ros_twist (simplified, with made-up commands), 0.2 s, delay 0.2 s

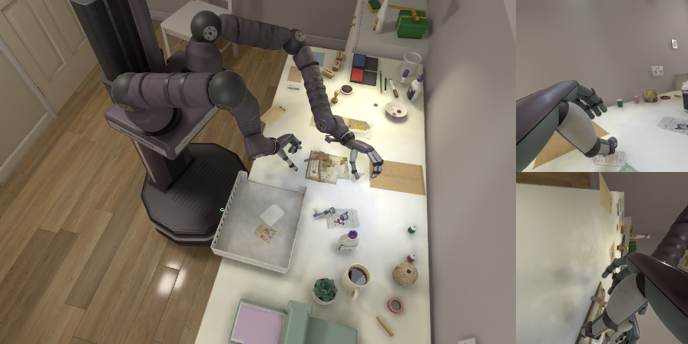R 513 124 30, 68 24 -69, -33 95 0, 65, tips 15 -13 139, 15 97 141, 7 35 80, -9 32 70, -22 31 63. L 786 175 43, 57 -57 -59, -77 -10 -63, 51, tips 15 -9 139, 21 -75 141, 4 -75 141, -12 -75 136, -28 -77 121. Camera 786 -651 1131, -28 48 -83, 86 52 0

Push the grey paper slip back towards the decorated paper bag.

right_twist: {linear: {x: 0.000, y: 0.000, z: 0.000}, angular: {x: 0.00, y: 0.00, z: 0.00}}
right_gripper: {position: 0.065}
right_thumb: {thumb_x: 0.000, thumb_y: 0.000, thumb_z: 0.000}
right_index: {index_x: 0.000, index_y: 0.000, index_z: 0.000}
right_middle: {middle_x: 0.000, middle_y: 0.000, middle_z: 0.000}
right_ring: {ring_x: 0.000, ring_y: 0.000, ring_z: 0.000}
right_little: {little_x: 0.000, little_y: 0.000, little_z: 0.000}
left_twist: {linear: {x: 0.011, y: 0.034, z: -0.003}, angular: {x: 0.00, y: 0.00, z: 0.62}}
left_gripper: {position: 0.050}
left_thumb: {thumb_x: 0.000, thumb_y: 0.000, thumb_z: 0.000}
left_index: {index_x: 0.000, index_y: 0.000, index_z: 0.000}
left_middle: {middle_x: 0.000, middle_y: 0.000, middle_z: 0.000}
left_ring: {ring_x: 0.000, ring_y: 0.000, ring_z: 0.000}
left_little: {little_x: 0.000, little_y: 0.000, little_z: 0.000}
